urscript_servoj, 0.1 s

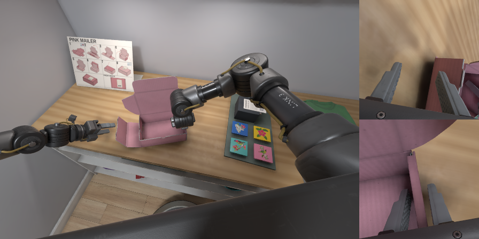R joints 83 8 -116 96 -70 -43 -3, 568 -107 33, 55 -10 -83, 2 -99 14, 26. L joints 74 58 -111 100 -8 0 -45, 566 265 59, 47 -61 -64, 0 -72 69, 51. Torso joints 759. Head -10 53. Camera 121 -13 647, 59 -10 -80, -17 -98 0
servoj([1.4524, 0.1401, -2.0246, 1.6781, -1.2202, -0.7541, -0.0600]) # right
rq_move(195) # right
servoj([1.2885, 1.0095, -1.9373, 1.7538, -0.1419, -0.0006, -0.7837]) # left
rq_move(136) # left
set_torso([0.759])
set_head([-0.1742, 0.9243])

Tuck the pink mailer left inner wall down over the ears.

servoj([1.4334, 0.1344, -2.0423, 1.6593, -1.2022, -0.7935, -0.0563]) # right
servoj([1.2845, 0.9817, -1.9299, 1.7567, -0.1451, -0.0287, -0.7709]) # left
rq_move(127) # left
